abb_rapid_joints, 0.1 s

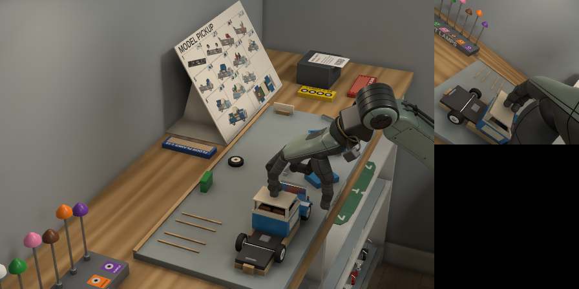R joints -58 -1 130 -29 -99 36, 376 311 133, 5 1 -100, 99 16 5, 89, tips 20 2 149, 30 109 150, 8 110 149, -13 48 79. Torso joints 683. Camera -189 1366 937, 51 -70 -50, -81 -59 -2
MoveAbsJ [-57.9,-1.0,130.0,-29.0,-99.1,36.5], vmax, fine, tool0;
g_MoveTo 88.6;
Set_thumb [19.7,1.7,148.9];
Set_index [30.5,109.2,150.0];
Set_middle [8.0,109.5,148.6];
Set_ring [-13.2,48.2,79.4];
Set_torso [683.3];

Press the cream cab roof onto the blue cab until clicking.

MoveAbsJ [-56.5,-0.4,128.2,-26.5,-100.0,36.1], vmax, fine, tool0;
g_MoveTo 90.6;
Set_thumb [19.8,1.3,148.8];
Set_index [30.7,110.4,150.0];
Set_middle [8.1,111.1,151.1];
Set_ring [-13.2,48.2,79.5];
Set_torso [682.4];
